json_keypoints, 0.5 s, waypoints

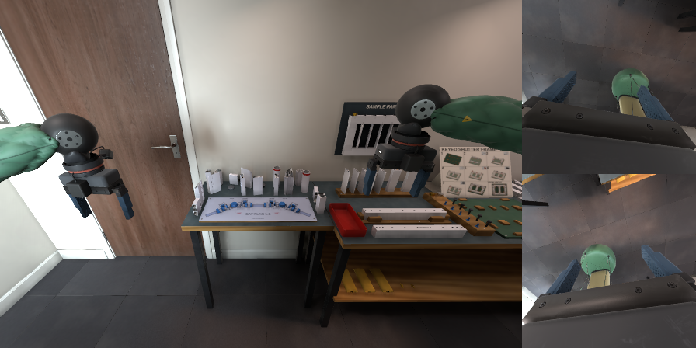R 596 -300 374, 0 0 -100, 0 -100 0, 110. L 519 440 320, 0 0 -100, 0 -100 0, 110. Base. Camera 150 8 640, 89 6 -46, 7 -100 0
{"right": {"points": [595.8, -299.8, 493.6, 595.6, -235.1, 373.5, 595.6, -365.1, 373.8]}, "left": {"points": [519.0, 440.3, 439.7, 518.7, 375.1, 319.8, 518.6, 505.1, 319.6]}, "base": [0.0, 0.0, 0.000]}

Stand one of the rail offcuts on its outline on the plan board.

{"right": {"points": [595.9, -300.0, 493.6, 595.7, -235.1, 373.5, 595.8, -365.1, 373.7]}, "left": {"points": [519.1, 440.1, 439.7, 518.9, 375.0, 319.7, 518.9, 505.0, 319.6]}, "base": [97.1, -79.2, 0.018]}
